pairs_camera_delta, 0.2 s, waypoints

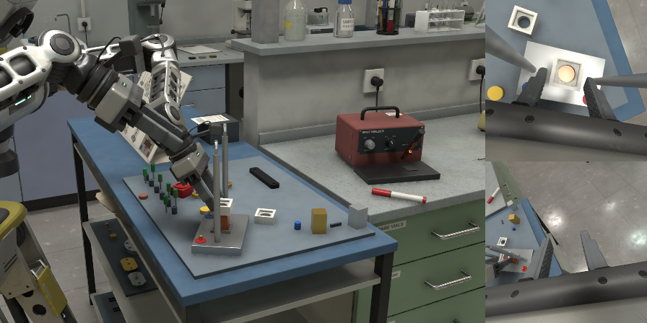R -108 -38 870, 78 55 30, 11 35 -93, 41. L -61 83 1234, 52 82 23, -12 34 -93, 54. Base. Camera 607, 0 -94 -34

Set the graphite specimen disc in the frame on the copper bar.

R: position x=+0 y=+0 z=+0 rotation rx=+0.0 ry=+0.1 rz=+0.3 | L: position x=-33 y=-53 z=+8 rotation rx=+0.0 ry=-0.6 rz=-0.4 | base forward=+0 left=+0 turn_left=+0.0
